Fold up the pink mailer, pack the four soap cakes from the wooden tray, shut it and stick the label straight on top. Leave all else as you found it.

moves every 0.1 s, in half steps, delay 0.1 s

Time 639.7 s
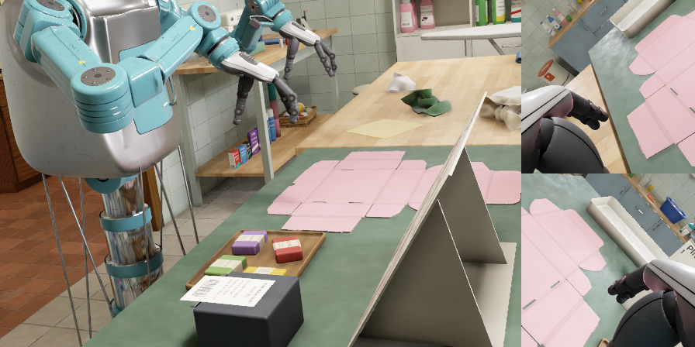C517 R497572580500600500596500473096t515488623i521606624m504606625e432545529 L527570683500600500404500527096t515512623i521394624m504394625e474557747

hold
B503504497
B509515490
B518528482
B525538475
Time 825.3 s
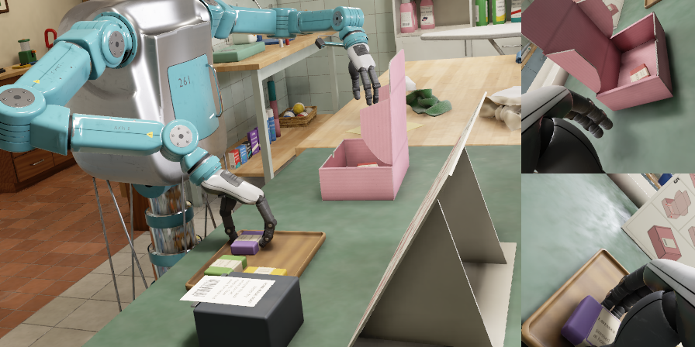C517 R484620543500600500595500468042t516518624i521575625m504575625e391550539 L561590688500600500473500596073t515497625i521409625m504409625e515544769

R501454498
R507434505
R516424513
R534422528
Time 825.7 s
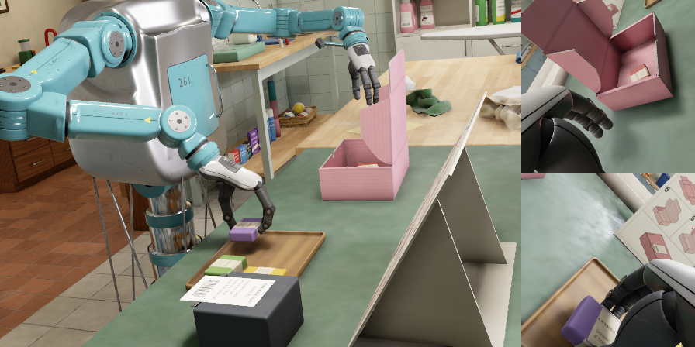C517 R484611543500600500595500468042t516518624i521575625m504575625e392544537 L561590688500600500473500596073t515497625i521409625m504409625e515544769

R555422544
R572426560
R576430570499498502500
R576434576
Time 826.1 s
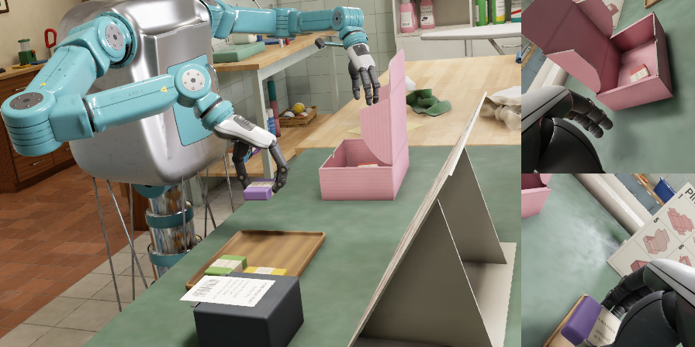C517 R494595552500600501595500468042t516518624i521575625m504575625e402555538 L561590688500600500473500596073t515497625i521409625m504409625e515544769

R574440582
R571450587
R568464595
R563480601
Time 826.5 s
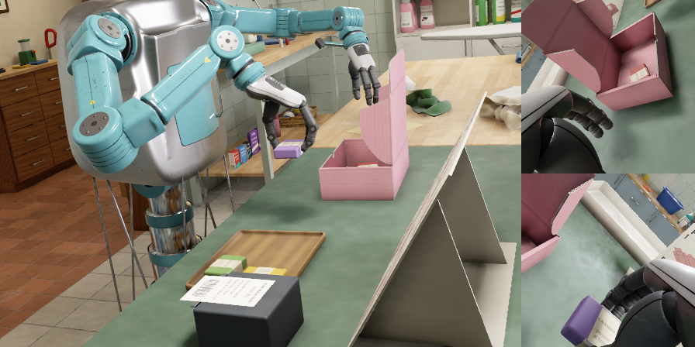C517 R510582569500600500595500469042t516518624i521575625m504575625e430566543 L561590688500600500473500596073t515497625i521409625m504409625e515544769

R556496607
R554516608
R550534607
R551548598501500498500e557520564
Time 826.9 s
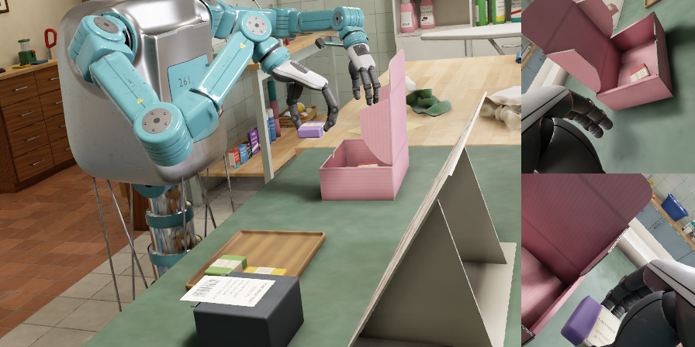C517 R522581591499600500595501469042t516518624i521575625m504575625e453569556 L561590688500600500473500596073t515497625i521409625m504409625e515544769

R559558586501502498500e547518562
R568560560
R577552529501502498500
R567552505501502498500
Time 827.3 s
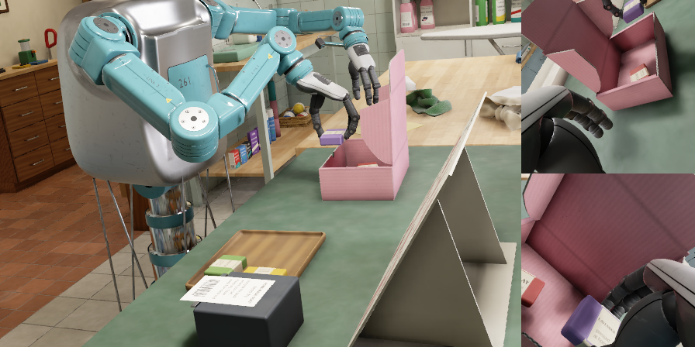C517 R535593609499600500595501468042t516518624i521575625m504575625e464573570 L561590688500600500473500596073t515497625i521409625m504409625e515544769

R539562495
R514572493
R504576495
R503568497
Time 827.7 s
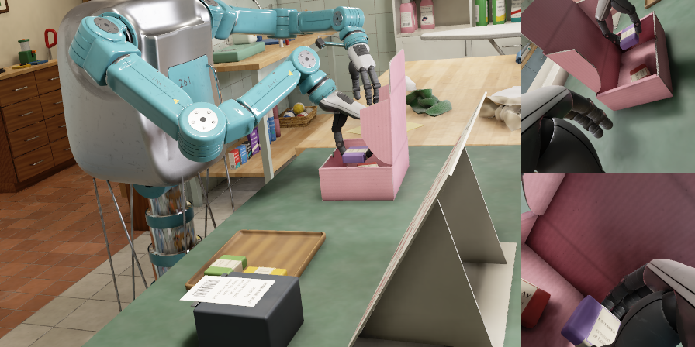C517 R544605610499600500594500467042t516518624i521575625m504575625e465575575 L561590688500600500473500596073t515497625i521409625m504409625e515544769

R503552497
R501538498
R498530499
R498522499e496502498
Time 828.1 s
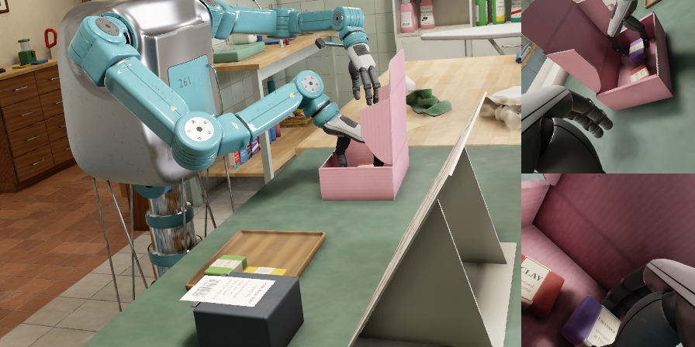C517 R545617610500600500594500467042t516518624i521575625m504575625e462579576 L561590688500600500473500596073t515497625i521409625m504409625e515544769

R500510500
hold
hold
Rt500520495i500486497m500492498
Rt500507499i500495499m500497499
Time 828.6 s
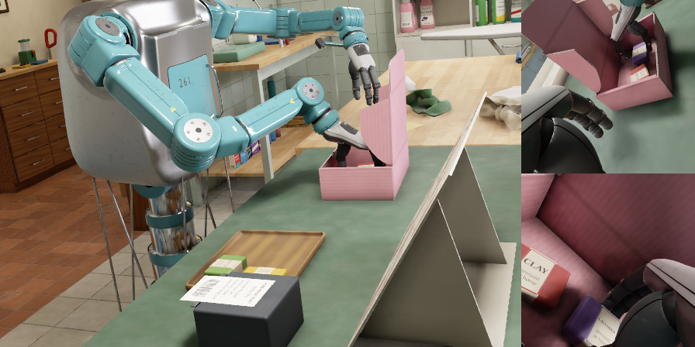C517 R545620610500600500594500467042t516518624i521575625m504575625e461580576 L561590688500600500473500596073t515497625i521409625m504409625e515544769

Rt500499500i500501500m500501500
Ri500502500
Rt500499500i500502500m500502500
Rt500499500i500502500m500503500
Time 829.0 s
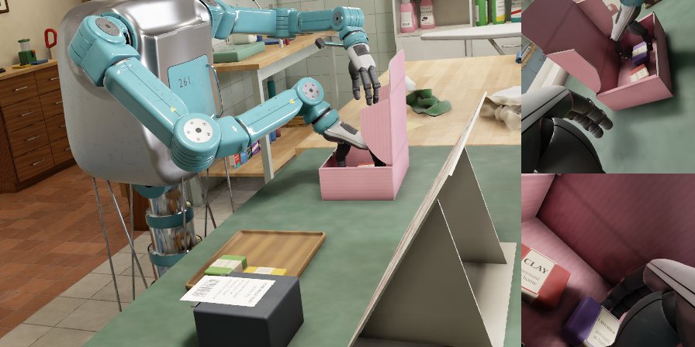C517 R545620610500600500594500467046t515516624i521576625m504577626e461580576 L561590688500600500473500596073t515497625i521409625m504409625e515544769

Rt500495500i500505500m500506500
Rt500490500i500510500m500510500
Rt500486500i500515500m500514500
Rt500484500i500517500m500516500
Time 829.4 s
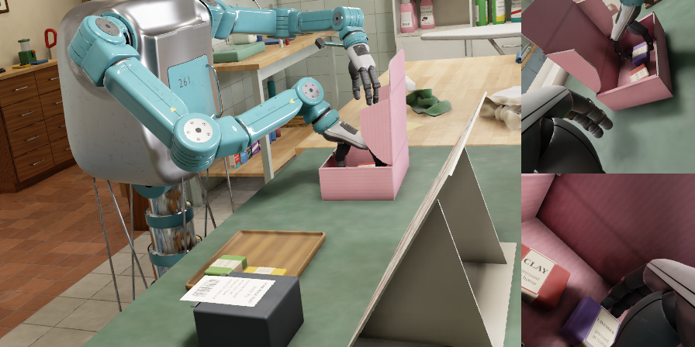C517 R545620610500600500594500467056t515511625i521582625m504583626e461580576 L561590688500600500473500596073t515497625i521409625m504409625e515544769

Rt500488500
hold
hold
hold
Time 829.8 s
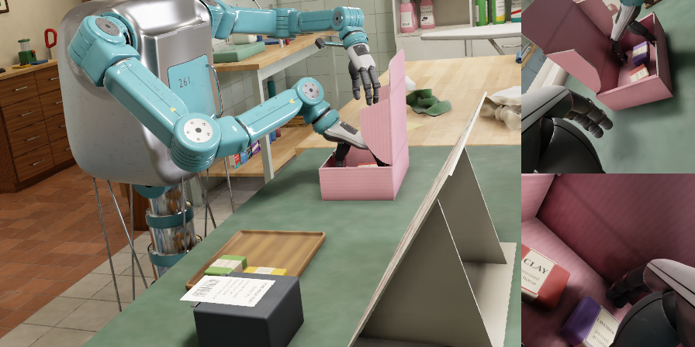C517 R545620610500600500594500467089t515495625i521599625m504598626e461580576 L561590688500600500473500596073t515497625i521409625m504409625e515544769

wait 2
R500494500
R500464500
R501432498
R500414500
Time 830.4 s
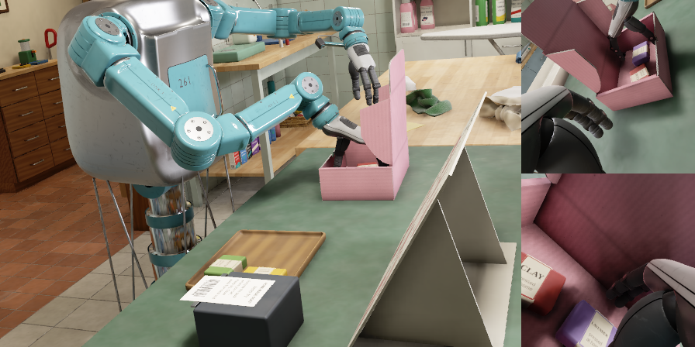C517 R545615610500600500594500467089t515495625i521599625m504598626e462579576 L561590688500600500473500596073t515497625i521409625m504409625e515544769

R492416499499496502500
R456440490499476502500
R421468477500456500500e440494422
R406488451500448500500e410492400
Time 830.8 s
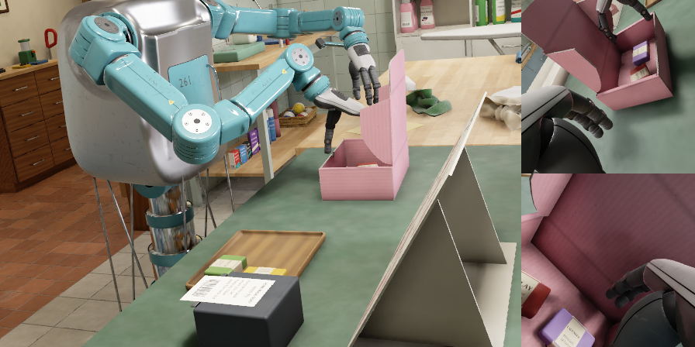C517 R539600608500600500597500478089t515495625i521599625m504599626e463575571 L561591688500600500473500596073t515497625i521409625m504409625e515544769

R407498427500448500500
R419502410501450503500
R427500401501454503500
R434500395502458501500
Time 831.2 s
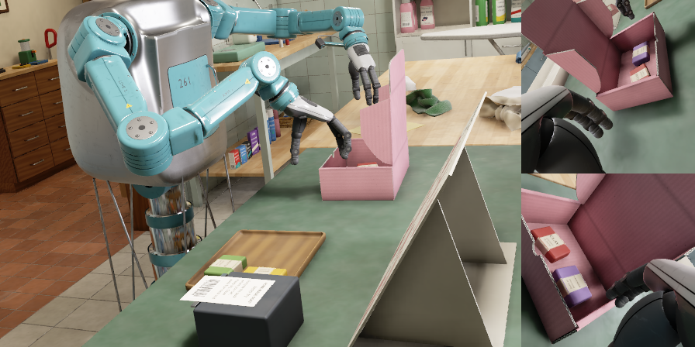C517 R521599593500600499599500514089t515495625i521599625m504599626e442571551 L561590688500600500473500596073t515497625i521409625m504409625e515544769

R438502391502460501500
R444500388502464501500
R448498388500466500500
R448500388500466500500
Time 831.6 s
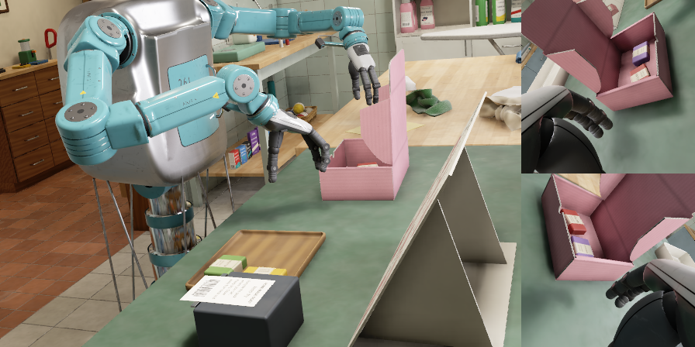C517 R508599570500600500591500541089t515495625i521599625m504599626e421560539 L561590688500600500473500596073t515497625i521409625m504409625e515544769

R448500388499466502500
R448500388499466502500
R449498391500464500500
R447498390500464500500
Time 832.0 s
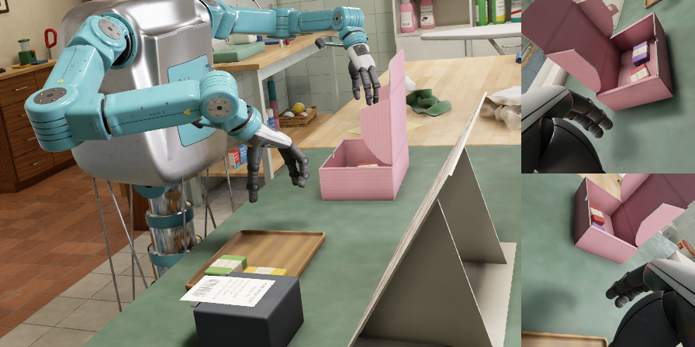C517 R497599546500600500578500562089t515495625i521599625m504599626e410552535 L561590688500600500473500596073t515497625i521409625m504409625e515544769

R445500391499464502500
R444500393499464502500
R442500397499464502500
R443500406499464502500
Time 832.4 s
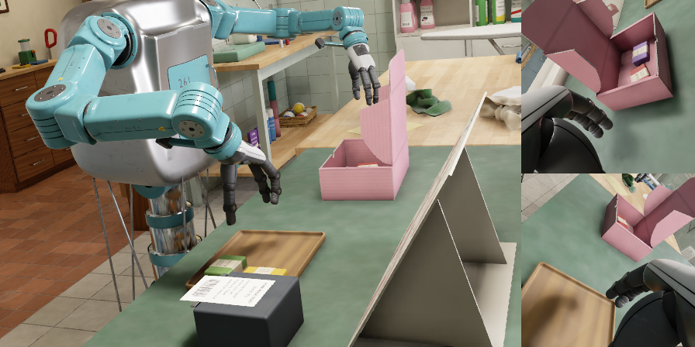C517 R486598523501600501559499580089t515495625i521599625m504599626e412550535 L561590688500600500473500596073t515497625i521409625m504409625e515544769

R449500421497468501500
R468500453497480503500
hold
R500502500498498504500
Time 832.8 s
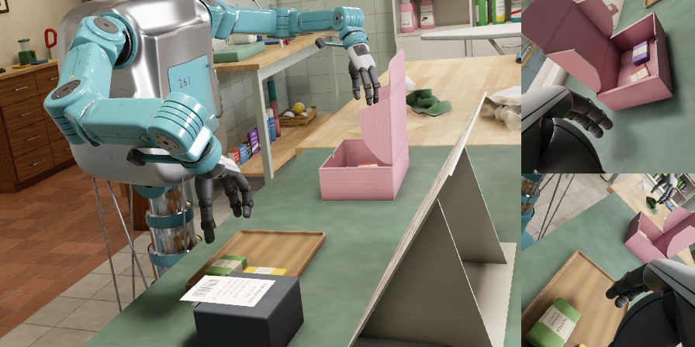C517 R477598509501600501544499590089t515495625i521599625m504599626e420549535 L561590688500600500473500596073t515497625i521409625m504409625e515544769

R502502501
hold
hold
R492524518500498500500
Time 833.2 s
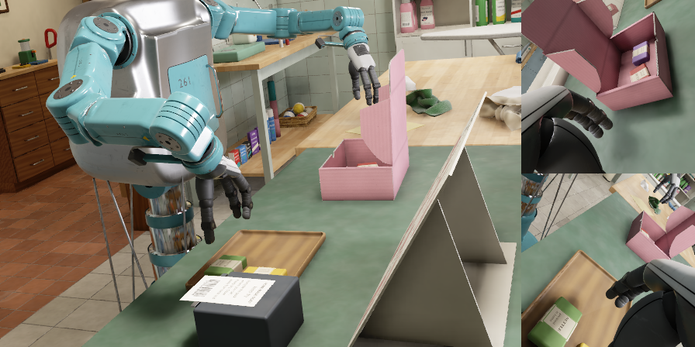C517 R477598509500600500544500590089t515495625i521599625m504599626e421549535 L561590688500600500473500596073t515497625i521409625m504409625e515544769

R483550534
R480560537500498500500
R485558530500498500500e468510504
R492552518
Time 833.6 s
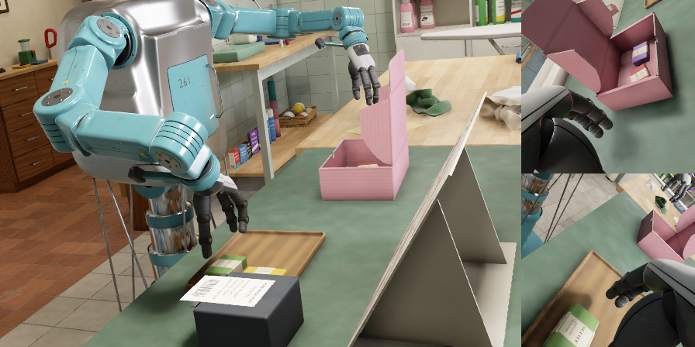C517 R474608515500600500542500591089t515495625i521599625m504599626e414552535 L561590688500600500473500596073t515497625i521409625m504409625e515544769

R497544507
R499542502
R499538502
R500524500
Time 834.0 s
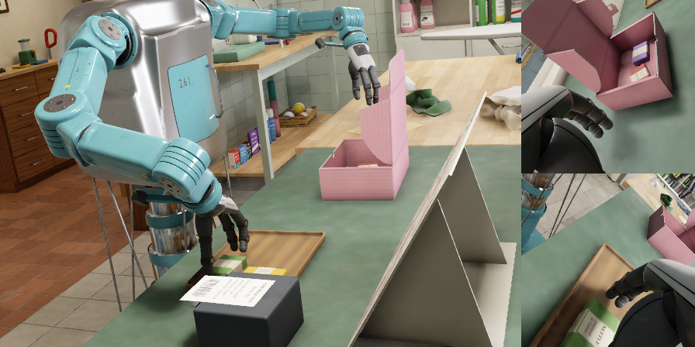C517 R473618517500600500542500591089t515495625i521599625m504599626e414555536 L561590688500600500473500596073t515497625i521409625m504409625e515544769

hold
R500500500
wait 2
Rt500505500i500494500m500495500
Rt500510500i500489500m500489500
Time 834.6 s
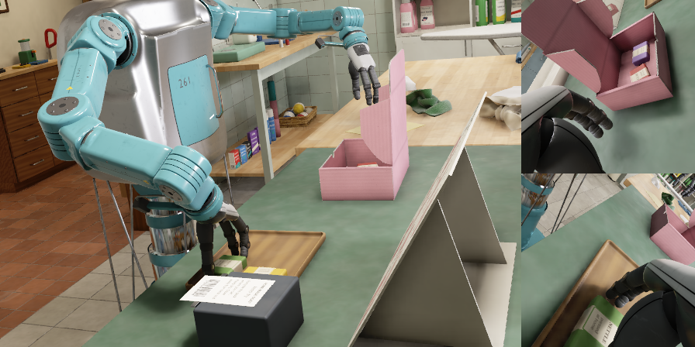C517 R473620517500600500542500591089t515495625i521599625m504599626e414556537 L561590688500600500473500596073t515497625i521409625m504409625e515544769

Rt500511500i500489500m500489500
Rt500510500i500489500m500488500
Ri500488500m500488500
Rt500504500i500498500m500499499
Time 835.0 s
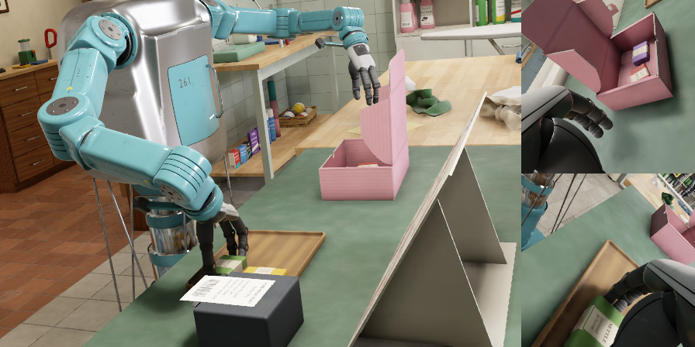C517 R473620517500600500542500591069t515504625i521588625m504588626e414556537 L561590688500600500473500596073t515497625i521409625m504409625e515544769

Rt500517500i500494500m501499499
Rt501529498i500489499m501497498
Rt501529498i500485499m500493499
Rt502527497i499481499m500489499
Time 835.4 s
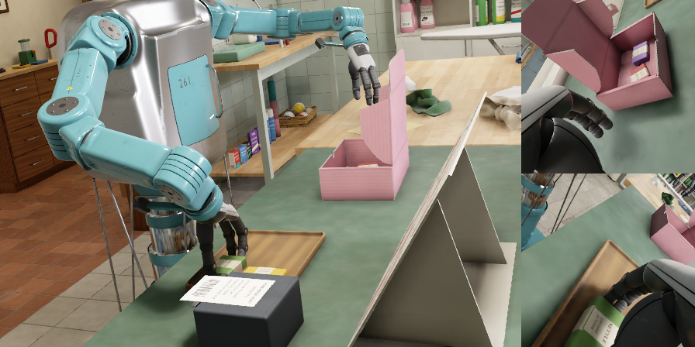C517 R473620517500600500542500591067t515505625i521587625m504588625e414556537 L561590688500600500473500596073t515497625i521409625m504409625e515544769

hold
hold
R500498500
R500494500
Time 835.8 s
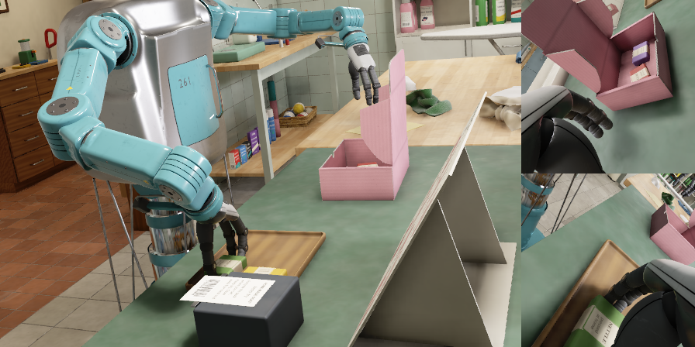C517 R473620517500600500542500591066t515506625i521587626m504587625e414556537 L561590688500600500473500596073t515497625i521409625m504409625e515544769

R500478500
R500452500
R506432507
R515422522500502500500
